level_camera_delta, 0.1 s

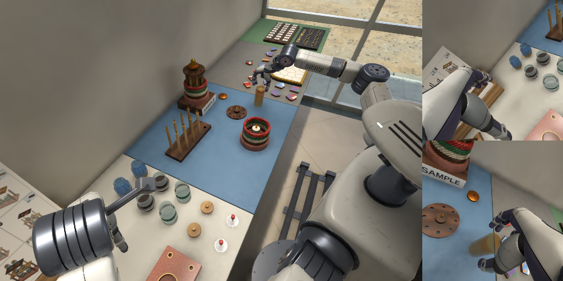R 236 648 960, 0 100 -1, -61 1 79, 64, tips 15 8 125, 24 87 126, 6 87 125, -10 40 65, -21 39 59. L -230 462 181, 0 100 0, 68 0 -73, 96, tips 15 12 123, 21 -106 124, 4 -106 125, -13 -107 122, -28 -104 102. Base. Camera 792, -2 74 67, 100 3 0

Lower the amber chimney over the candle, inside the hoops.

R506508529501498500506t500496500i500502500m500502500r500500501l500500501 L500500500 B500500500
